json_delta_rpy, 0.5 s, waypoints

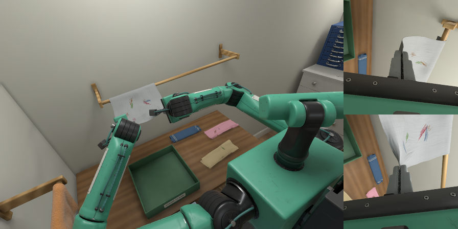R 519 210 1266, 82 0 -57, 57 0 82, 2. L 522 414 1262, 84 0 -54, 54 1 84, 2. Base. Camera -105 432 1730, 74 -30 -60, -46 -88 -13

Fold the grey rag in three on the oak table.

{"right": {"position": {"x": 1.8, "y": -0.9, "z": 0.0}, "rotation": {"roll": 0.3, "pitch": -1.1, "yaw": -0.1}}, "left": {"position": {"x": -0.9, "y": -1.8, "z": 0.0}, "rotation": {"roll": 0.4, "pitch": -0.1, "yaw": -0.3}}, "base": {"forward": 0.1, "left": 0.4, "turn_left": 0.0}}
